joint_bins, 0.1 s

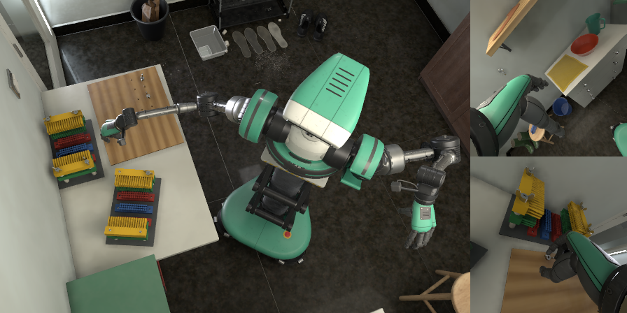R joints -21 42 54 81 29 -65 25, 234 -768 99, 0 1 -100, 38 -92 -1, 17, tips 15 25 125, 15 69 126, 6 44 74, -10 40 66, -21 39 59. L joints 93 129 -34 139 109 -98 44, 197 401 482, 1 0 -100, -87 -50 -1, 96, tips 15 12 123, 21 -106 124, 4 -106 125, -13 -107 122, -28 -104 102. Torso joints 333. Base. Camera 783 -35 1766, -40 -12 -91, -43 90 7

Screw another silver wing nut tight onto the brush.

133 134 127 110 133 137 119 45 128 128 128 128 128 128 128 128 128 128 128 128 128 128 128 128 128 128 128 128 128 128 255 128 128 128 128 128 128 128 128 128 128 128 128 128 128 128 128 128 128 128
